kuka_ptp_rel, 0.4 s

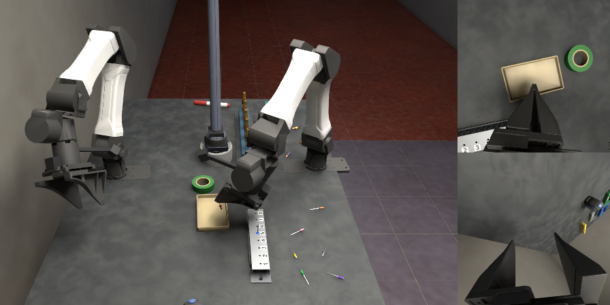R joints -19 -27 135 39 71 19, 311 -314 103, 59 14 -80, 40 80 44, 75. L joints 40 14 111 48 66 107, 268 -11 59, -18 -38 -91, -91 41 1, 1. Camera 1124 -67 778, -83 8 -56, 9 100 1

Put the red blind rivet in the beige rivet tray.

L: PTP_REL {A1 1.04, A2 1.50, A3 2.48, A4 -4.65, A5 0.15, A6 1.20}
L: GRIP(0.0)
